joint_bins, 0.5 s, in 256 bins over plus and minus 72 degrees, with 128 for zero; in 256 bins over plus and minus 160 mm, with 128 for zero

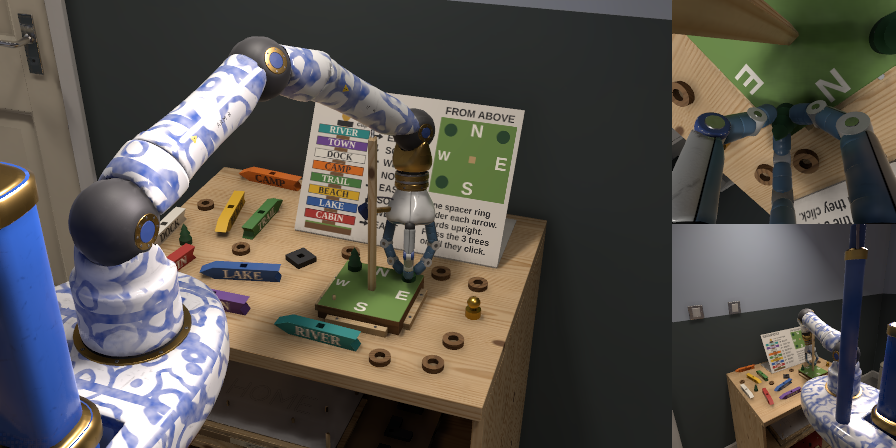R joints 6 68 -33 68 23 63 -52, 530 -253 812, -26 -7 -96, 93 25 -27, 15, tips 0 -16 146, 14 6 144, -15 6 144. Torso joints 558. Base. Camera -708 -616 1666, 80 32 -51, 37 -93 -2

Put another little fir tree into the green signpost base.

128 127 128 128 128 128 128 1 128 128 128 128 127 128 129 127 128 128 128 128 128
